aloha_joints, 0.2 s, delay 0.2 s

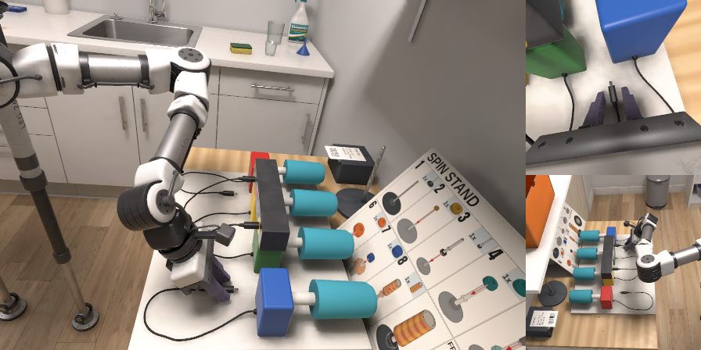R joints -38 90 106 126 133 84 76, 707 -130 35, 53 10 -84, 18 -98 0, 30. Torso joints 601. Camera 756 -500 553, -2 82 -57, 99 11 13
[-0.668, 1.569, 1.858, 2.193, 2.313, 1.460, 1.322, 0.27, 0.601]

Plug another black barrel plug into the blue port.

[-0.670, 1.568, 1.861, 2.191, 2.316, 1.456, 1.323, 0.00, 0.601]
